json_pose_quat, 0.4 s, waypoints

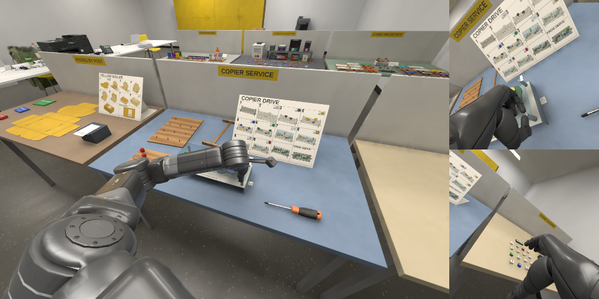R 405 -412 222, 42 2 -91, 91 4 42, 96, tips 15 -12 123, 21 106 124, 4 106 125, -13 107 122, -28 104 102. L 459 266 96, -3 -2 -100, -90 -43 3, 0, tips 17 -34 106, 19 -54 107, 7 -44 68, -10 -41 60, -22 -40 54. Base. Head 37 38. Camera 78 51 597, 61 47 -64, 60 -80 -2
{"right": {"position": [0.405, -0.412, 0.222], "rotation": [0.149, 0.673, 0.707, 0.156], "gripper": 0.096, "thumb": [0.015, -0.012, 0.123], "index": [0.021, 0.106, 0.124], "middle": [0.004, 0.106, 0.125], "ring": [-0.013, 0.107, 0.122], "little": [-0.028, 0.104, 0.102]}, "left": {"position": [0.459, 0.266, 0.096], "rotation": [0.014, 0.844, -0.535, -0.008], "gripper": 0.000, "thumb": [0.017, -0.034, 0.106], "index": [0.019, -0.054, 0.107], "middle": [0.007, -0.044, 0.068], "ring": [-0.010, -0.041, 0.060], "little": [-0.022, -0.040, 0.054]}, "base": [0.000, 0.000, 0.000], "head": [0.645, 0.662]}

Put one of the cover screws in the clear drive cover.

{"right": {"position": [0.406, -0.412, 0.222]}, "left": {"position": [0.460, 0.267, 0.096], "rotation": [0.014, 0.845, -0.534, -0.007], "gripper": 0.010, "thumb": [0.017, -0.030, 0.106], "index": [0.018, -0.064, 0.107], "middle": [0.006, -0.043, 0.073], "ring": [-0.010, -0.040, 0.064], "little": [-0.021, -0.038, 0.058]}}
